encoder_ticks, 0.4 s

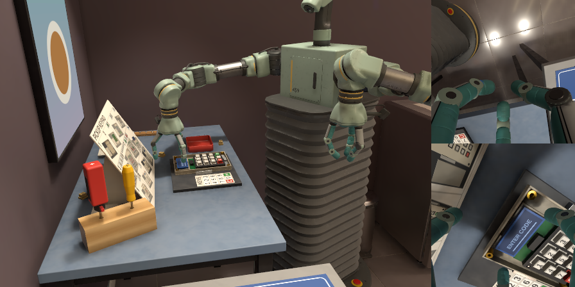R joints 83 29 -85 76 -132 110 34, 588 -188 926, -1 0 -100, -92 40 1, 114, tips 0 -65 147, 56 33 147, -56 33 146. L joints 82 78 -63 127 -129 133 81, 342 384 1048, 0 0 -100, 17 99 0, 25, tips 0 20 147, 18 -10 147, -18 -10 147. Torso joints 384. Base. Camera 1148 978 1446, -51 -79 -35, -83 55 -4
2988,2380,1085,2910,546,3299,2440,114,0,-65,147,56,33,147,-56,33,146,2978,2935,1326,3493,576,3567,2968,25,0,20,147,18,-10,147,-18,-10,147,384,0,0,2048

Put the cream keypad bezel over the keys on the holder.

3012,2381,1083,2913,553,3319,2432,114,0,-65,147,56,33,146,-56,33,146,2978,2936,1326,3494,576,3567,2968,25,0,21,147,18,-10,147,-17,-10,147,384,0,0,2048
